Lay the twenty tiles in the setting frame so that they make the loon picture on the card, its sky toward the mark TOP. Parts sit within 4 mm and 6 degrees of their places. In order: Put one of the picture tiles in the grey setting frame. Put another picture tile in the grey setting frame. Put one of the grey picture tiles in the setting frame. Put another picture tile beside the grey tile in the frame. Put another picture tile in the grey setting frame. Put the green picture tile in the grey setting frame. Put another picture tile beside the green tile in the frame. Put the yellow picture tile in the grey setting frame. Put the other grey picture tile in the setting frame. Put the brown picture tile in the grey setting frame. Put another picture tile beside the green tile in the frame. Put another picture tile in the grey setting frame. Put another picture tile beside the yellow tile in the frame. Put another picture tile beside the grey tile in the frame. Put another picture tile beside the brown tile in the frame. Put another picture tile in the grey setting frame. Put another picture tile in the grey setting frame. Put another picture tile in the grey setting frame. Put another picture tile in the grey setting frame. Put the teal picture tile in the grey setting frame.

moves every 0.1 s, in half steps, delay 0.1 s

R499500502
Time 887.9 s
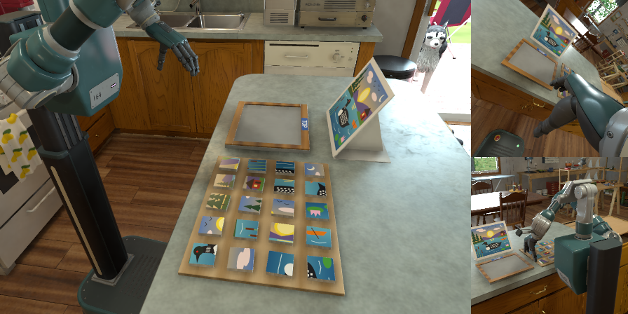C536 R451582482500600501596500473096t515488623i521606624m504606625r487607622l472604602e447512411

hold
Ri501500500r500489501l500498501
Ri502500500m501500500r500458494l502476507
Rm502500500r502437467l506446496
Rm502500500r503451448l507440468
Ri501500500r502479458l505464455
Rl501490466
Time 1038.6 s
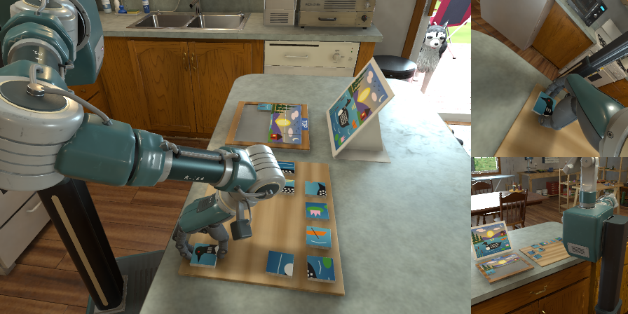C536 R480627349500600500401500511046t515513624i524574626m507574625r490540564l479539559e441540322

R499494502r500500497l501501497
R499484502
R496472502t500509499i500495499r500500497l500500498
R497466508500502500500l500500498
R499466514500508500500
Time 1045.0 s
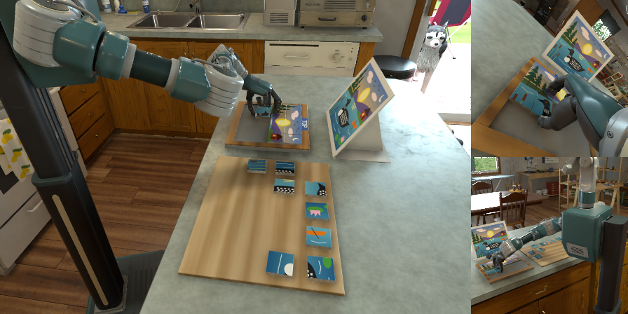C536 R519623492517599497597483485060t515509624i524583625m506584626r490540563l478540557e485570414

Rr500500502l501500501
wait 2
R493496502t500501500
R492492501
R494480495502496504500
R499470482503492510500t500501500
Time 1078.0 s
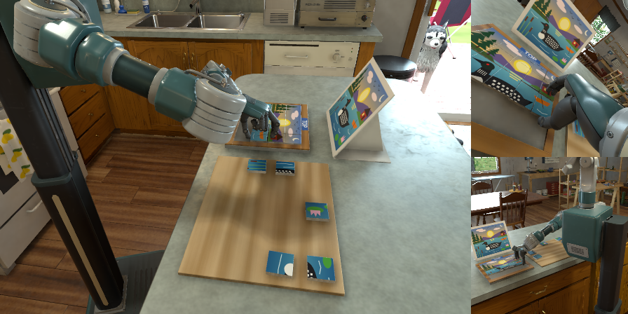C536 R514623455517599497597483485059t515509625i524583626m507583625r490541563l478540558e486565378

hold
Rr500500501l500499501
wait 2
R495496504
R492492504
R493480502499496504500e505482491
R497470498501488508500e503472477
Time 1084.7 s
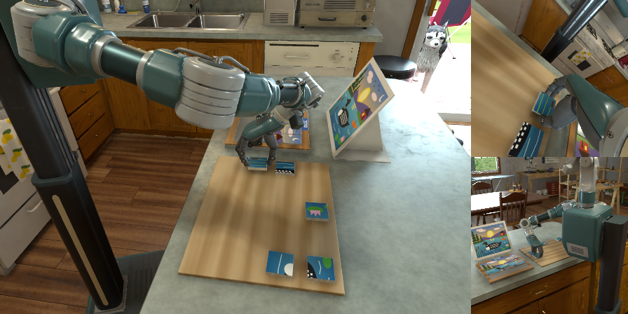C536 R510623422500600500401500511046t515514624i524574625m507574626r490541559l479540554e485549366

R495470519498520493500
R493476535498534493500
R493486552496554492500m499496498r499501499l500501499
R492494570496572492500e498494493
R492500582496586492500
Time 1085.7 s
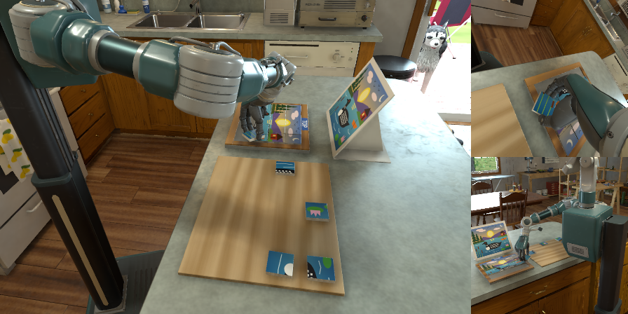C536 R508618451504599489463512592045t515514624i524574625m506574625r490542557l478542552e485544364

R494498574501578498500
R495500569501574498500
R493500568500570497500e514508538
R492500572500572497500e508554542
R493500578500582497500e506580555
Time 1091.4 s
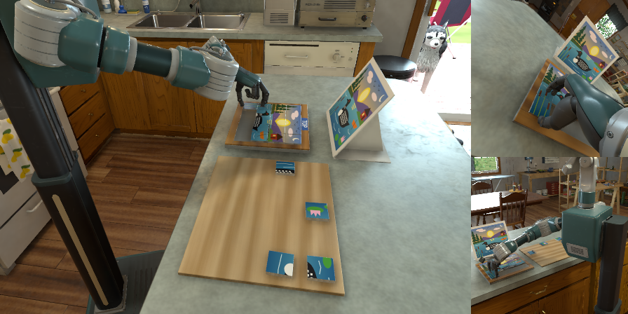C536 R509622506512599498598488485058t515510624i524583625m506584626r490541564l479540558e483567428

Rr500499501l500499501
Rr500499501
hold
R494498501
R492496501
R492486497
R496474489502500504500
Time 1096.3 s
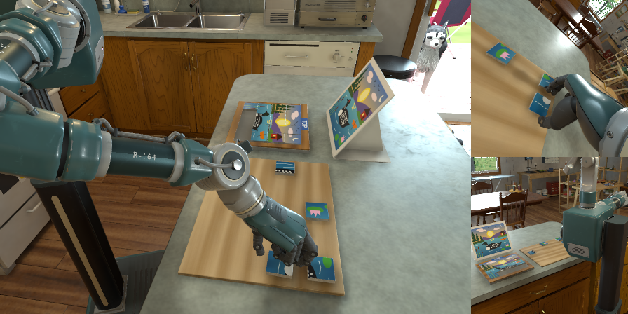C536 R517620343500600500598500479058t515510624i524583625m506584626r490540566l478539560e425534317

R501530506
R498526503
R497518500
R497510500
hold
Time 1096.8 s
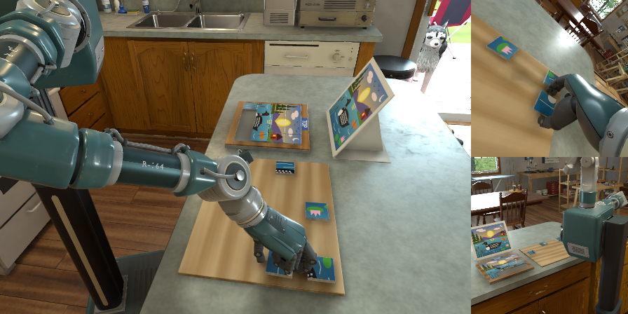C536 R517626343500600500598500479058t515510624i524583625m506584626r490540566l478539560e427536317

R498502503
hold
hold
Rt500506500i500494500m500494500
Rt500511500i500489500m500489500
Rt500512500i500488500m500488500
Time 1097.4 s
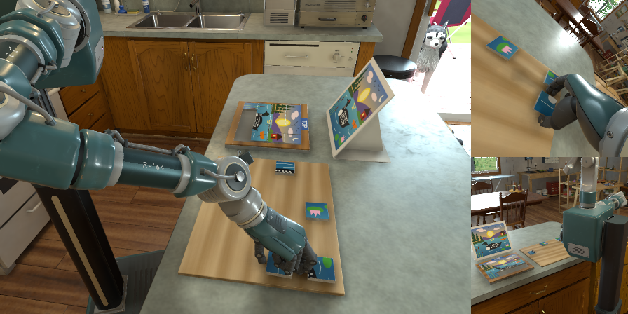C536 R518626343501600500598499479052t515513624i524580626m506581625r490540566l478539560e428536317

Rt500501500i500499500m501500500
Rt500505499i499500499m500500499r500500498l501500499
Rt501508499i499499499m500499499r500500497l501500497
R496498502t501509499i499496500m500496499r500500497
R497492500m500495499r500500497l501500497
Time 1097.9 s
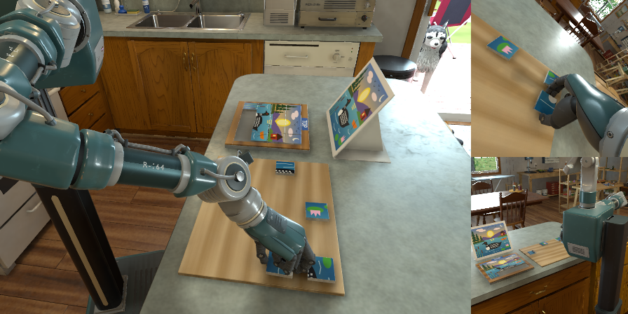C536 R518626344500600500598500479046t515517624i524578625m506578625r490540564l479539558e428536317

R497482500i500495500r500500497
R498472503r500500497l500500498
R497466508500500500500r500500497l500500498
R497464513502500504500
R496472532501500508500r500501498l500501498
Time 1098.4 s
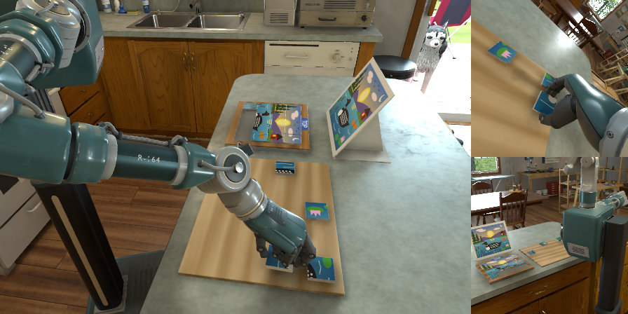C536 R517621344500600500598500479046t515517625i524577626m506577625r490540559l479539554e426534317

R496480555501500508500
R493490585501498508500
R489494613501498508500r500501499l500501499
R486498630501498508500
R485500637501498508500e572532525
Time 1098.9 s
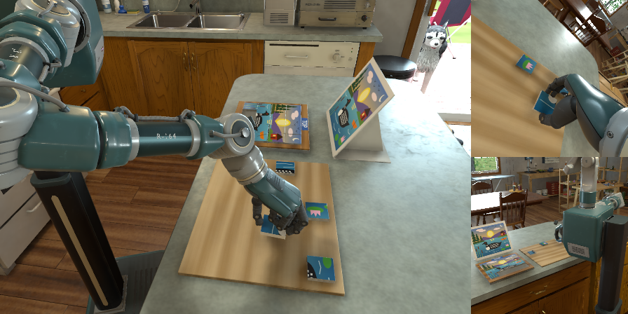C536 R515617363492600502598508480046t515517625i524577626m506577625r490541557l478541552e431537318

R485500637r499501499e580530534
R485498637500498503500
R483498636
R483498636
R483500636500498500500e589538571
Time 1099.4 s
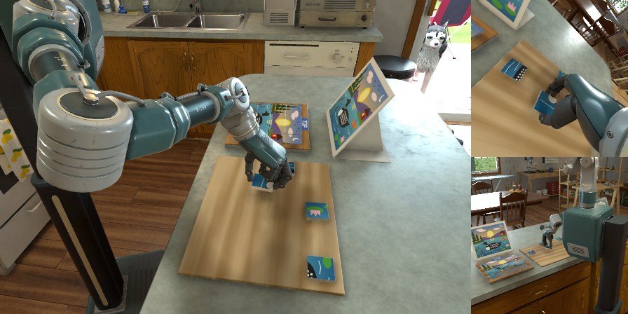C536 R512617397489599502597511481046t515517625i524577626m506577625r490542557l478541552e452546328

R483500636e588538583
R485498635500498500500e583536592
R483498636500498500500e579534604
R483500636
R483500636
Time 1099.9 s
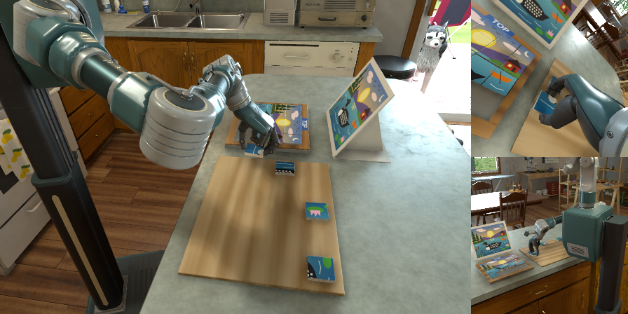C536 R509617428488599502598512482046t515517625i524577626m506577625r490542557l478541552e474556350

R483500636500498500500
R483498636e542522629
R483498636501498498500e534514630
R483498636e523512631
R484500629501498498500e511512627
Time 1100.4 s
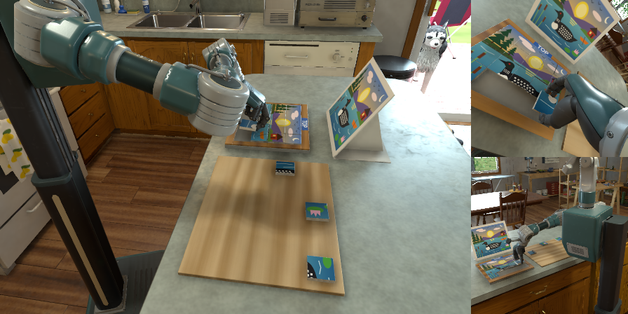C536 R505617466488599502598512483046t515517625i524577626m506577625r490542557l478541552e487563383

R486500620e501510617
R489500600e496504598
R489500577e494500576
R493500552
R494502534
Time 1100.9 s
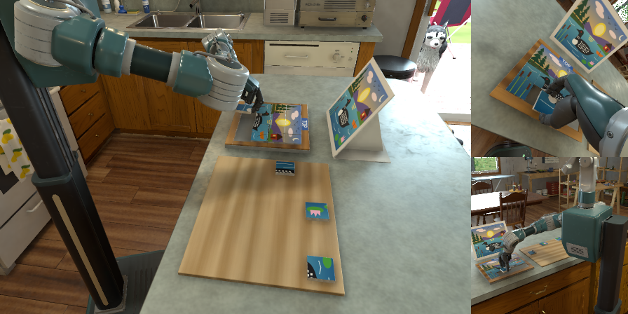C536 R502618492488599502598512484046t515517625i524577626m506577625r490542557l478541552e488565410

R497500518
hold
hold
hold
hold
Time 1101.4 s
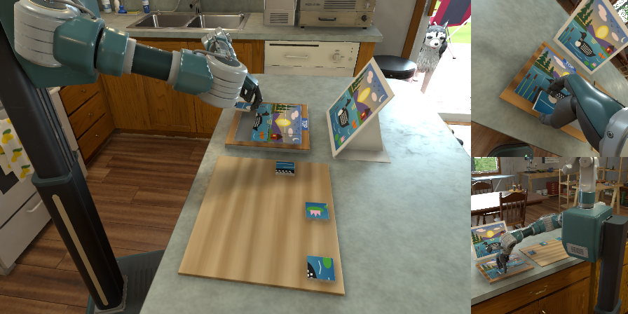C536 R502618495489599502598512484046t515517625i524577626m506577625r490542557l478541552e487565414

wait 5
R498500499
hold
hold
hold
R498508503498500499500
R498516503
R499520502
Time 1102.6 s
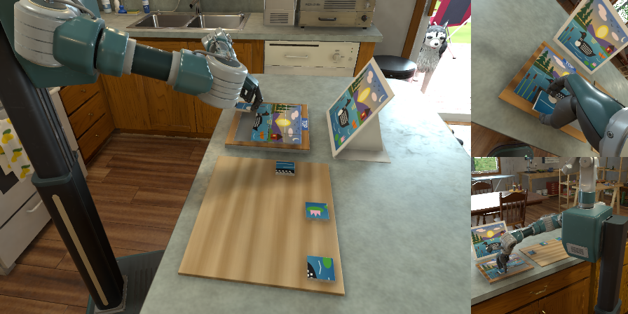C536 R502619495489599502598511484046t515517625i524577626m506577625r490542557l478541552e487565414

R499518502
R498514503
R497508508
R498506506
R499506504
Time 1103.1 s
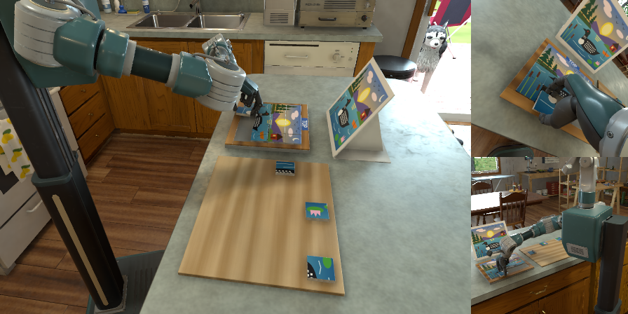C536 R502623496489599502598511484046t515517625i524577626m506577625r490542557l478541552e486567415

hold
R497502500
R497500500
hold
hold
R497500500500500497500t500504500i500498500m500498500
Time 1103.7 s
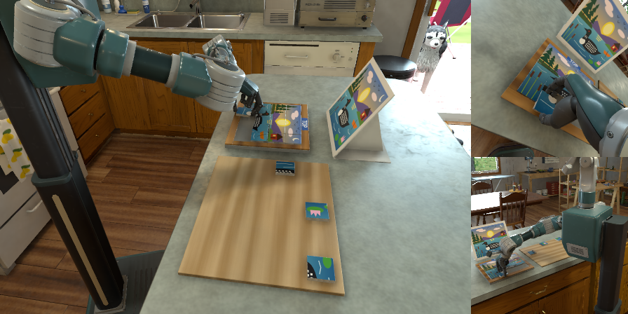C536 R502624496489599502598511484046t515517624i524577626m506577625r490542557l478541552e486568415

R497498500498500493500t500501500i500500501m500499500
R491494498496498482500t500499500i500501500m500501500
R490492497496498472500t500499500i500502500m500502500
R491490495496498469500t500498500i500502500m500503500
R497492498495500474500t500497500i500503500m500503500
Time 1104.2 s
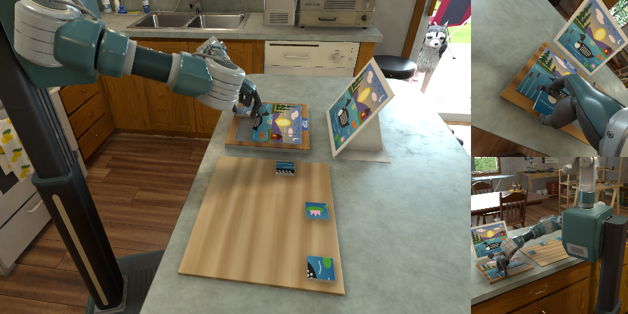C536 R502623495500600500599500485048t515515625i524579626m506579625r490542557l478541552e486567416

R510494497497500485500t500495500i500505500m500504500r500500503l500499503e502490507
R520498497i500504499r500499504e506488499
R525498497i500502499r501497504
R521500496r500499505l501498503
R514500498r500500504l501498503
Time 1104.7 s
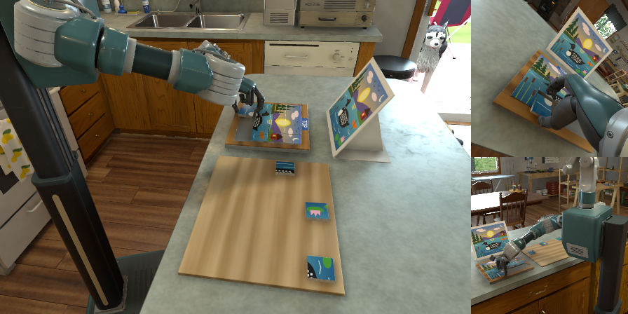C536 R505622494512599498598488485058t515510625i524584625m506583625r490540560l478540555e487565417

R506500499r500501503l501499503
Rr500500502
R499498502r500500502l500500501
Rl500500501
Rl500501501
R497500500
hold
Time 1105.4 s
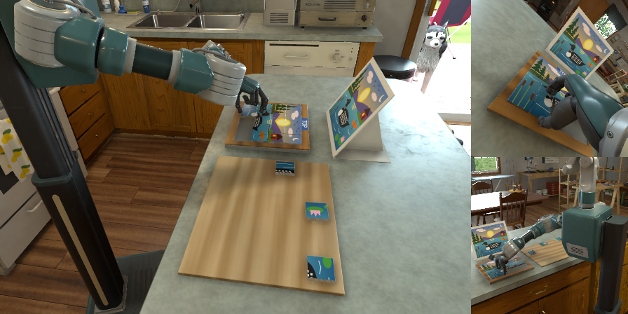C536 R508622494512599498598488485059t515510625i524584625m506583625r490540566l479539559e487565417

hold
R494496501
R492492501
R496480495500500503500
R502472484501500506500
R511478463501500508500
R516492439501500508500e513488434
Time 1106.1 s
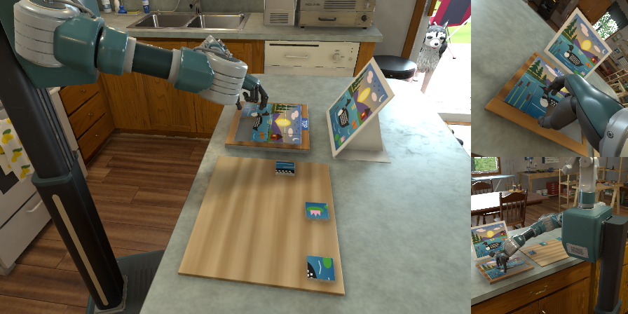C536 R508618492510600498598490485059t515510625i524584625m506583625r490540566l479539559e488564415

R526498411501500508500e512486406
R533500389501500508500e506484384
R536500378501500511500e498484372
R534500377501498508500e489482373
R534498380501498506500e480482379
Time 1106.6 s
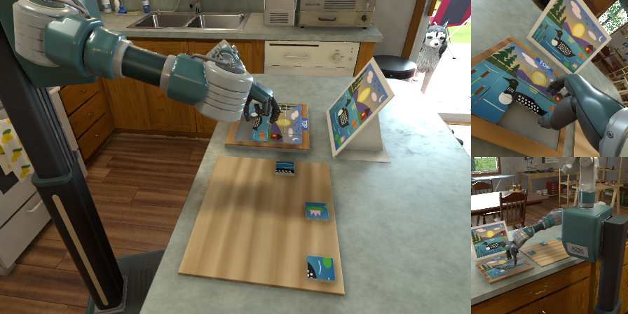C536 R515618467501600500599499485059t515510625i524584625m506583625r490540566l479539559e489560391

R533498379e471482384
R534500380e464478389
R533502382e458476394
R530502389e457476409
R527502400
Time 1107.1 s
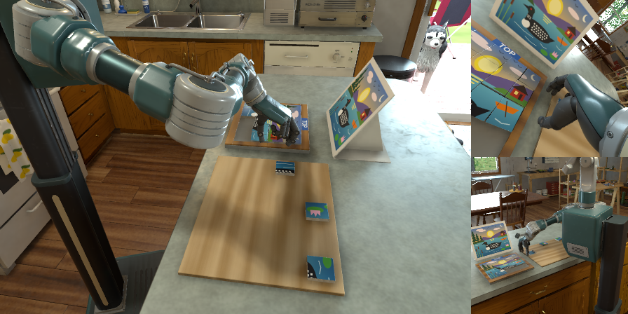C536 R524618436500600500599500486059t515510625i524584625m506583625r490540566l479539559e482555361

R520504422
R516504444
R510506465
R506504479
R502502491
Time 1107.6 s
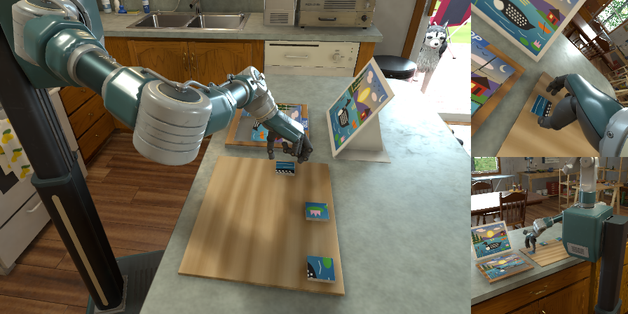C536 R529619420500600500599500486059t515510625i524584625m506583625r490540566l479539559e473552347

hold
hold
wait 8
R493512502
R492524501500498500500
R493530500
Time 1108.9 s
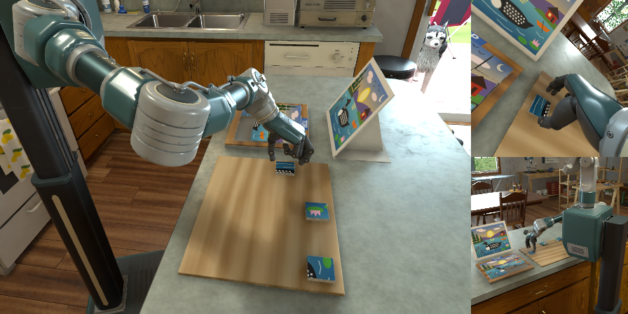C536 R529620419500600500599500486059t515510625i524584625m506583625r490540566l479539559e473552347

R497528500
R496520502
R498512503
hold
hold
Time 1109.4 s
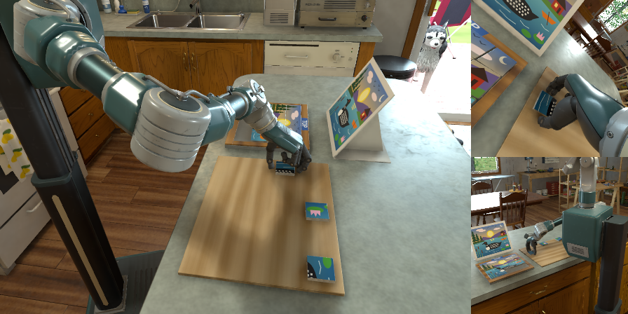C536 R529626419500600500599500487059t515510625i524584625m506583625r490540566l479539559e472555347

Rt500502500i499497500m500497500
Rt500508500i499491500m500492500
Rt500511500i500488500m500488500
Rt500511500i500489500m500489500
Rt500499500i500501500m501500500
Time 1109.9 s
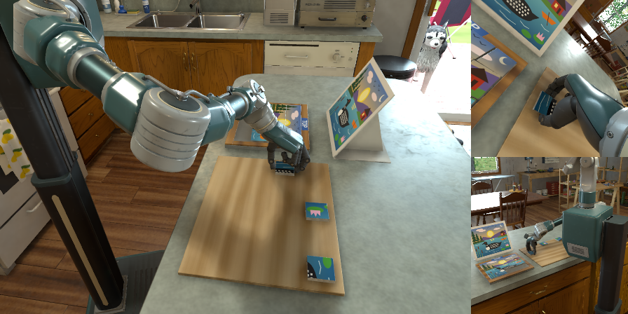C536 R529626419500600500599500487046t515514625i524576625m506575626r490540566l479539559e472555347

Rt501504499i499500500m500499499r500500499
Rt501509499i499498500m500498499r500500497l500500497
Rt501509499l501500497
Rt500509499i500495499m500495499r500500497
R496498499r500500497l501501498
R496490499l500500498
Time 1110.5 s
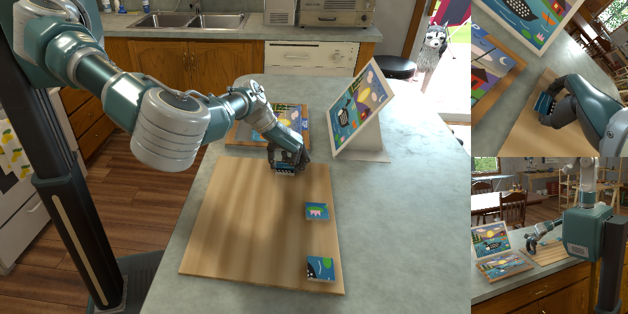C536 R529626419500600500599500487046t515515625i523576626m506576625r490540563l479539557e472555347

R497478500r500500497l500500498e502482497
R498468503l500500498e502482497
R494466511500496500500t501509499r500501497l500501498e501484496
R491468518500488500500
R484474538500474500500
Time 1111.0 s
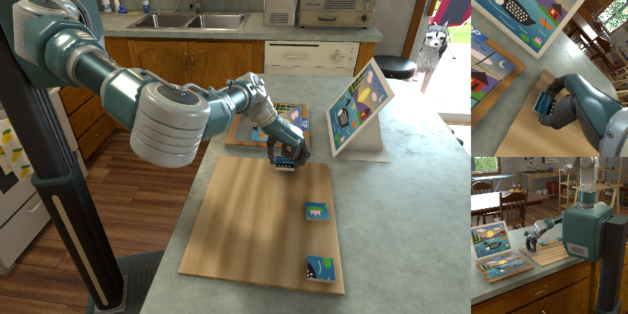C536 R528621419500600500599500488045t515515624i524575625m507575625r490540559l479540553e472552347

R475484559500458500500r500501499l500501499
R463494588500438500500
R453498607502422501500e520496526
R447498618502414501500r499501499e529490538
R448498619502412501500e533488543
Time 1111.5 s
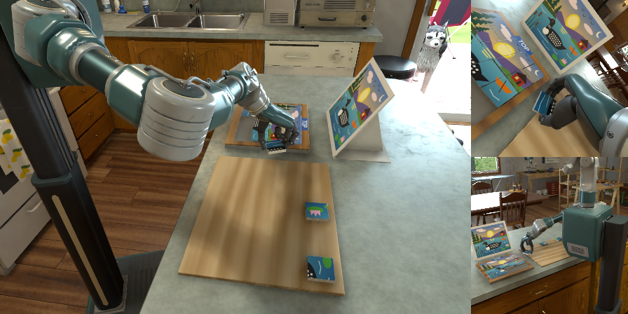C536 R521618436500600500595500530045t515515624i524575625m507575625r490542557l478541552e475551350

R448500619502412501500e537488554
R450500618502414501500e542482567
R453500610502420501500
R459500599503428500500
R467502578503442500500
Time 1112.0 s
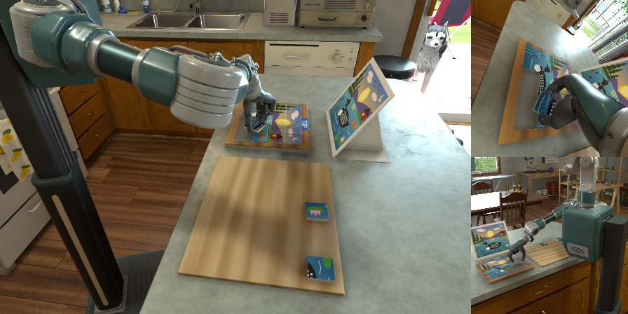C536 R510618462500600499555501584045t515515624i524575625m507575625r490542557l478541552e485547365

R475502559502456501500
R482504537500472500500
R489504521500484500500
R493502510
R495500506
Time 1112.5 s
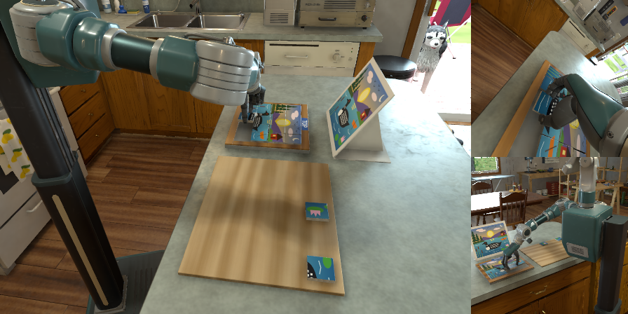C536 R504619479500600500516500599045t515515624i524575625m507575625r490542557l478541552e490546377

hold
hold
hold
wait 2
R493508500500498500500
R490514497
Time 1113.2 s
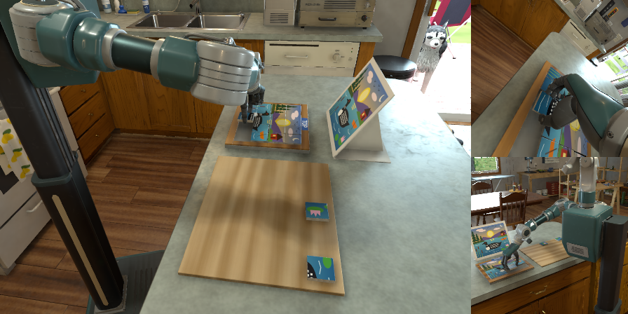C536 R504619479500600500516500599045t515515624i524575625m507575625r490542557l478541552e490546377

R491518495500498500500
R496514499
R503510500
R507506500e502496504
R506508502
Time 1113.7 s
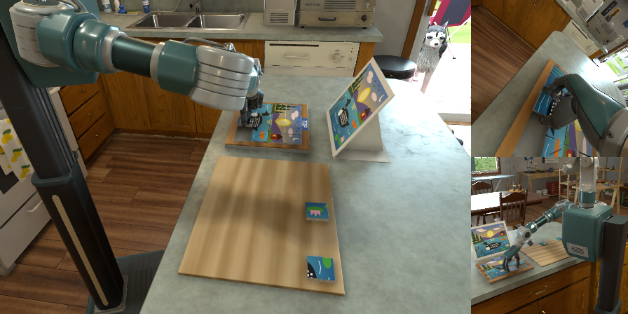C536 R503623478500600500514500599045t515515624i524575625m507575625r490542557l478541552e490548377

R500510503
R496510502
hold
R497500500
hold
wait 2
